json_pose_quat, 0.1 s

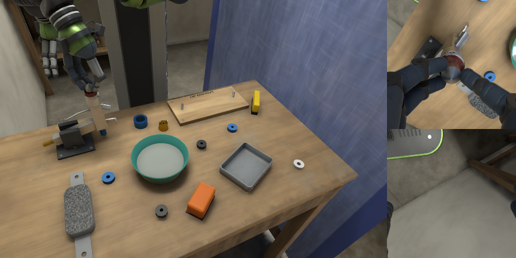R 156 -221 106, 18 0 -98, 98 0 18, 126, tips 0 -75 146, 12 74 147, -12 74 147. L 395 -45 192, 0 -1 -100, 53 85 -1, 13, tips 0 18 144, 12 -13 145, -12 -13 145. Camera 923 180 563, -71 6 -70, 3 100 6
{"right": {"position": [0.156, -0.221, 0.106], "rotation": [0.063, 0.705, 0.704, 0.062], "gripper": 0.126, "thumb": [0.000, -0.075, 0.146], "index": [0.012, 0.074, 0.147], "middle": [-0.012, 0.074, 0.147]}, "left": {"position": [0.395, -0.045, 0.192], "rotation": [0.000, 0.278, 0.961, -0.004], "gripper": 0.013, "thumb": [0.000, 0.018, 0.144], "index": [0.012, -0.013, 0.145], "middle": [-0.012, -0.013, 0.145]}}

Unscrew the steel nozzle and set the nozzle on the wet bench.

{"left": {"position": [0.394, -0.045, 0.192], "rotation": [-0.002, 0.390, 0.921, -0.001], "gripper": 0.017, "thumb": [0.000, 0.020, 0.144], "index": [0.012, -0.015, 0.145], "middle": [-0.012, -0.015, 0.145]}}
